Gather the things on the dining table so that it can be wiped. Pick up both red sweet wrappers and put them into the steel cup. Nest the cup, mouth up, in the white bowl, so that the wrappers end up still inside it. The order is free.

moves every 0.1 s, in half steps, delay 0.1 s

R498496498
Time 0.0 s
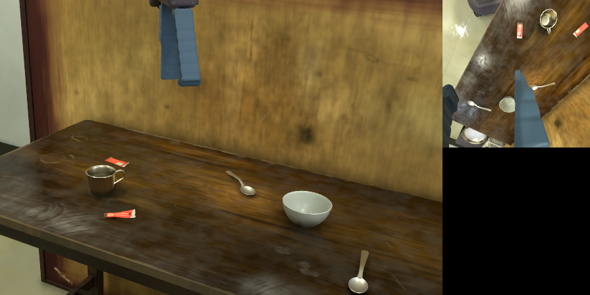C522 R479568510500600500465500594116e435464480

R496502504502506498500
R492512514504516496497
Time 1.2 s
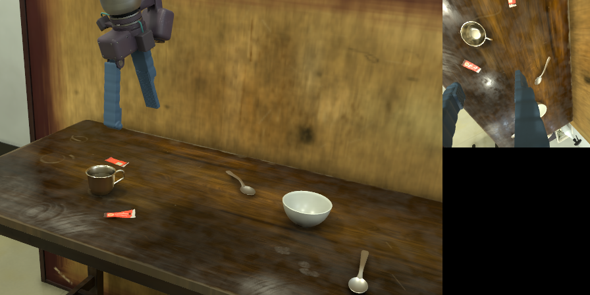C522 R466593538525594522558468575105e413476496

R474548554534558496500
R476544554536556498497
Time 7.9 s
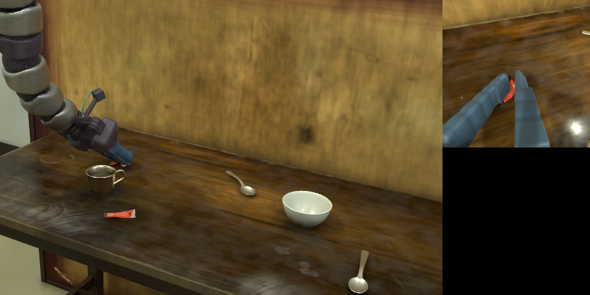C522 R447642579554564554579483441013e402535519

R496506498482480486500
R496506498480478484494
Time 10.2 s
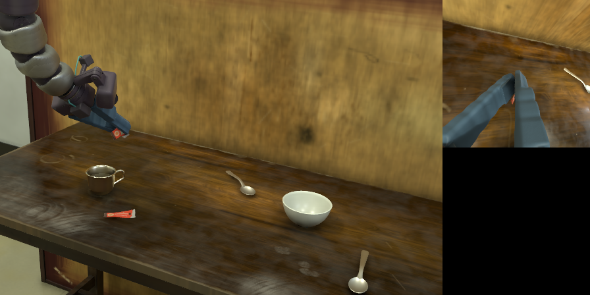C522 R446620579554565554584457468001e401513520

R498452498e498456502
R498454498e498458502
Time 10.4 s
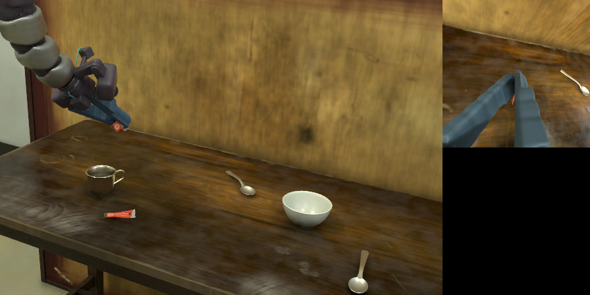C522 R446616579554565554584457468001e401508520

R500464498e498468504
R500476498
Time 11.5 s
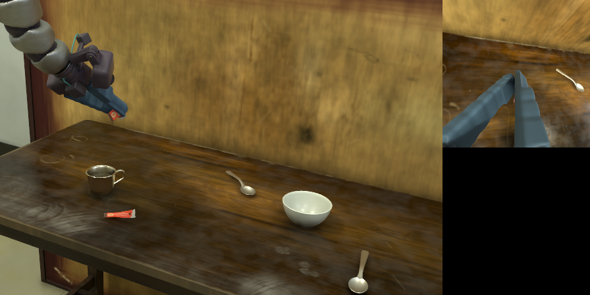C522 R444609577554565554584460465001e402500518

R461508412520530528500
R459516410522530530500
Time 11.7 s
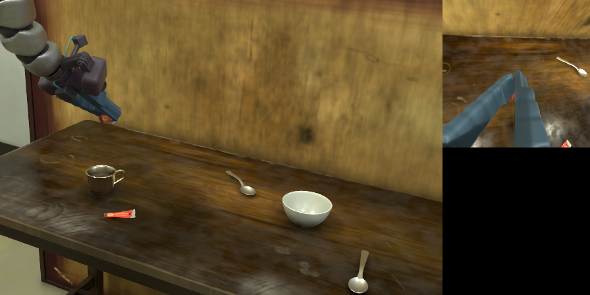C522 R441609567553566553583472453001e406499512

R461526410522532530500
R465534420518530526500
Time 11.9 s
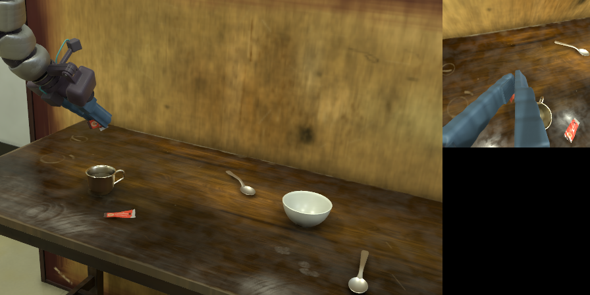C522 R436611557551568552580485441001e411501504

R472530438514522520500
R484518460510514512500
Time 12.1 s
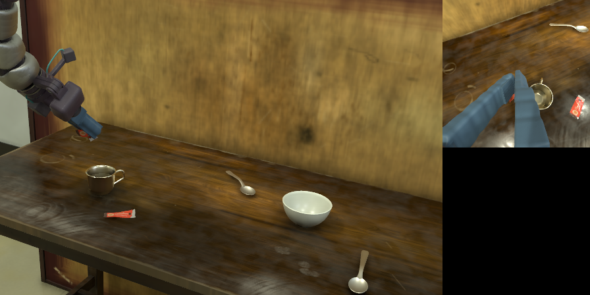C522 R432615548550570551574497432001e415506497

R492506480504506506500
hold
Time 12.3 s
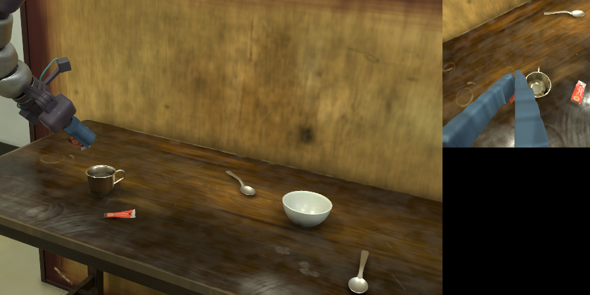C522 R430617543549570551570504428001e418511493

hold
hold
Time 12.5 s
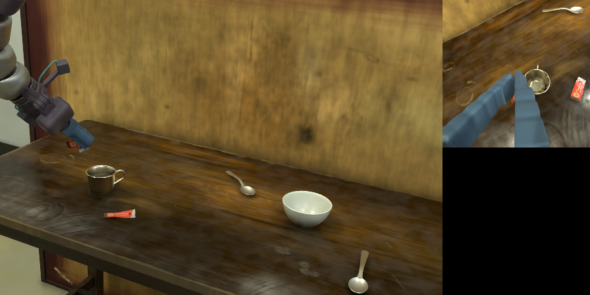C522 R430618542549571551569505428001e418511492

hold
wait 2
R500494496
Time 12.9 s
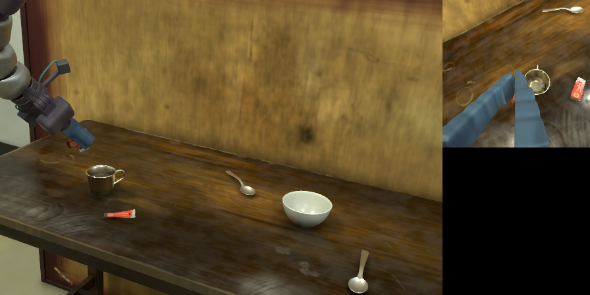C522 R430618542549571551569504428001e418511492

hold
R500496498
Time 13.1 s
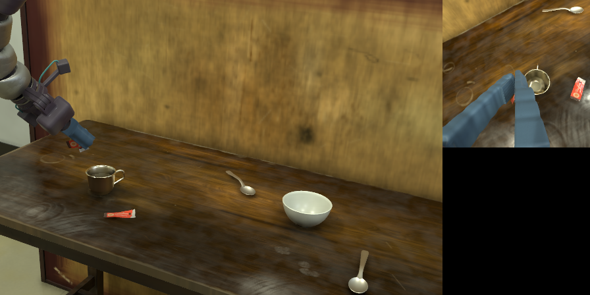C522 R430618542549571551569504428001e418511492

hold
hold
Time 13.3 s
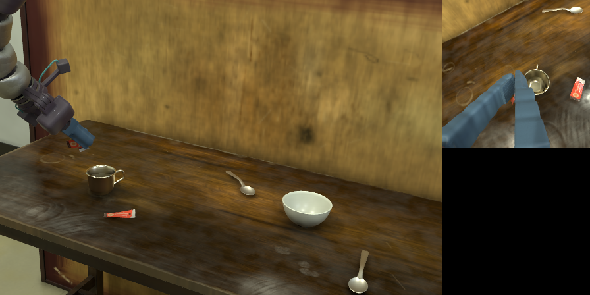C522 R430618542549571551569504428001e418511492

hold
R510500494500502502500
R522506490e522504478
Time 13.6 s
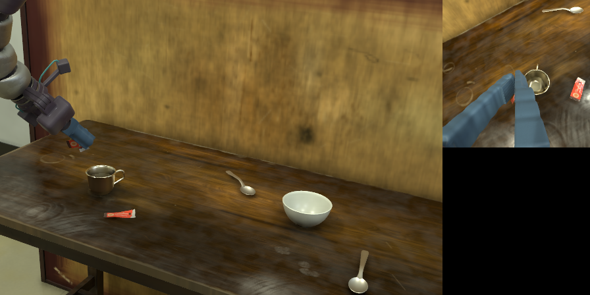C522 R430618542549571551569504428001e418511492

R538514482498500502500
R548520478498500504500
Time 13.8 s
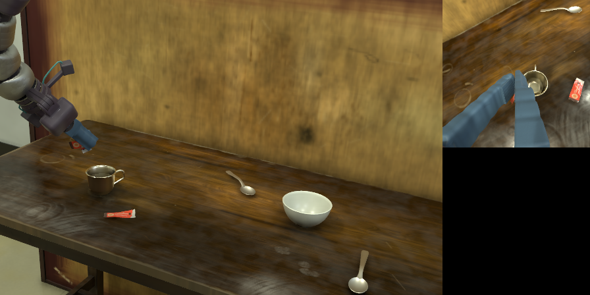C522 R433618542549571550568505427001e420511490

R544528478498500504500
R536532482498500502500
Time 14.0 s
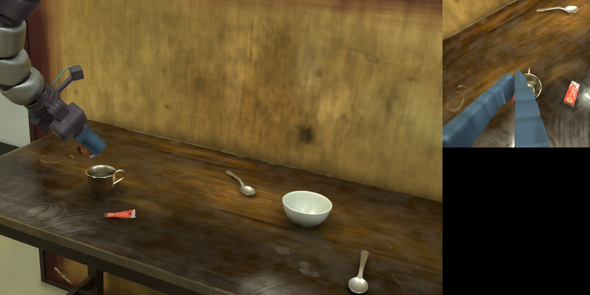C522 R438621540548572550568505427001e425512487

R516532488
R500528494
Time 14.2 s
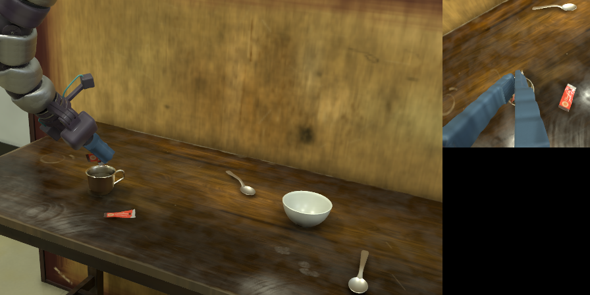C522 R443625538547573550568505427001e427515486

R496522496
R498518496500502500513
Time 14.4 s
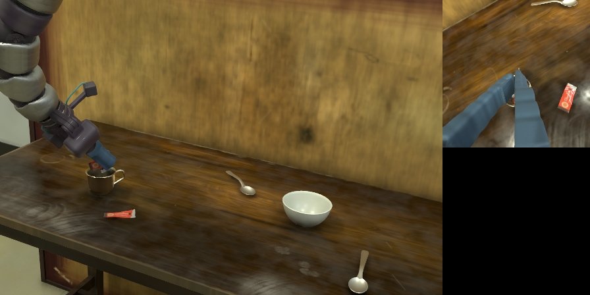C522 R443628537547573550569505427001e427518486

R500510496
hold
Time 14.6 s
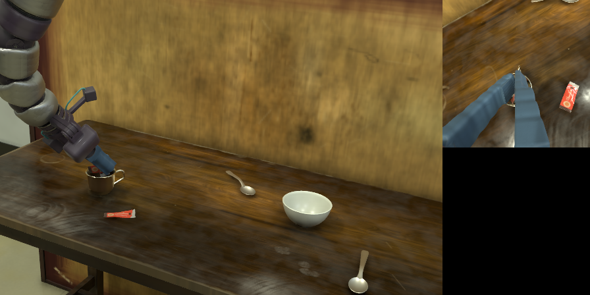C522 R443631537547573550569505427001e426520487

hold
hold
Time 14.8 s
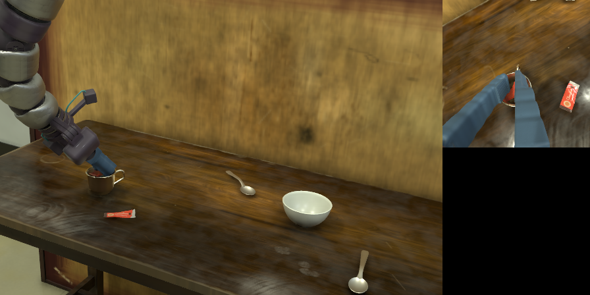C522 R443632537547573549568505427014e426520487

hold
hold
